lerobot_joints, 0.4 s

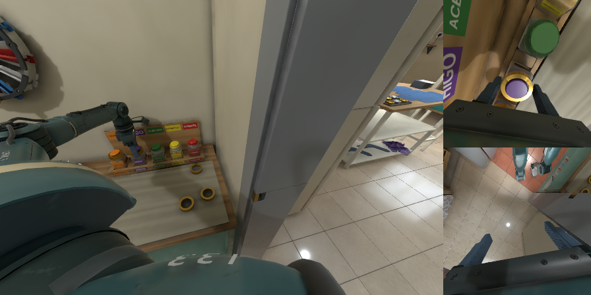R joints -21 134 55 105 136 -99 49, 348 -229 1291, 0 0 -100, 0 100 0, 110. L joints 52 79 -63 59 89 -79 123, 379 656 921, -1 0 -100, -58 -81 1, 65. Torso joints 455. Base. Head 29 40. Camera 104 41 1392, 67 36 -64, 48 -88 0
{"right_j1.pos": -21.1, "right_j2.pos": 134.1, "right_j3.pos": 54.8, "right_j4.pos": 105.4, "right_j5.pos": 136.4, "right_j6.pos": -98.8, "right_j7.pos": 48.5, "right_grip.pos": 100, "left_j1.pos": 52.4, "left_j2.pos": 78.9, "left_j3.pos": -62.6, "left_j4.pos": 59.0, "left_j5.pos": 88.9, "left_j6.pos": -79.1, "left_j7.pos": 122.8, "left_grip.pos": 60, "t1.pos": 455.0, "forward.pos": 0.0, "left.pos": 0.0, "turn_left.pos": 0.0, "pan.pos": 28.5, "tilt.pos": 40.2}

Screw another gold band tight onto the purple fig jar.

{"right_j1.pos": -21.1, "right_j2.pos": 134.1, "right_j3.pos": 54.8, "right_j4.pos": 105.4, "right_j5.pos": 136.4, "right_j6.pos": -98.8, "right_j7.pos": 48.5, "right_grip.pos": 100, "left_j1.pos": 52.4, "left_j2.pos": 78.9, "left_j3.pos": -62.5, "left_j4.pos": 59.0, "left_j5.pos": 88.8, "left_j6.pos": -79.2, "left_j7.pos": 122.2, "left_grip.pos": 44, "t1.pos": 455.0, "forward.pos": 0.0, "left.pos": 0.0, "turn_left.pos": 0.0, "pan.pos": 28.5, "tilt.pos": 40.1}
